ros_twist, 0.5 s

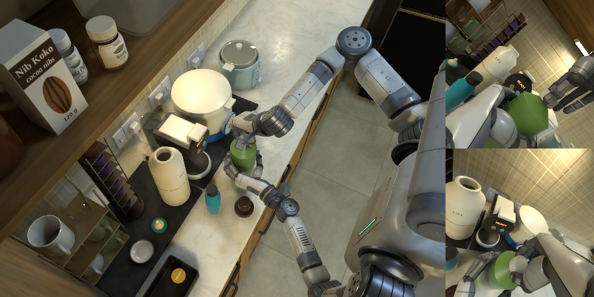R 468 -119 267, -1 -1 -100, 92 -40 0, 27, tips 14 26 124, 21 68 126, 4 69 126, -13 61 121, -27 62 109. L 465 -117 193, 58 -81 1, -81 -58 -2, 76, tips 15 -2 124, 21 -92 126, 4 -93 125, -13 -92 122, -28 -90 109. Camera 237 386 1087, 28 -46 -84, -87 -49 -2

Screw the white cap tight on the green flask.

right_twist: {linear: {x: 0.004, y: 0.001, z: -0.001}, angular: {x: 0.00, y: -0.01, z: -0.79}}
right_gripper: {position: 0.012}
right_thumb: {thumb_x: 0.000, thumb_y: 0.000, thumb_z: 0.000}
right_index: {index_x: 0.000, index_y: 0.000, index_z: 0.000}
right_middle: {middle_x: 0.000, middle_y: 0.000, middle_z: 0.000}
right_ring: {ring_x: 0.000, ring_y: 0.000, ring_z: 0.000}
right_little: {little_x: 0.000, little_y: 0.000, little_z: 0.000}
left_twist: {linear: {x: 0.000, y: 0.000, z: 0.000}, angular: {x: 0.00, y: 0.00, z: 0.00}}
left_gripper: {position: 0.061}
left_thumb: {thumb_x: 0.000, thumb_y: 0.000, thumb_z: 0.000}
left_index: {index_x: 0.000, index_y: 0.000, index_z: 0.000}
left_middle: {middle_x: 0.000, middle_y: 0.000, middle_z: 0.000}
left_ring: {ring_x: 0.000, ring_y: 0.000, ring_z: 0.000}
left_little: {little_x: 0.000, little_y: 0.000, little_z: 0.000}
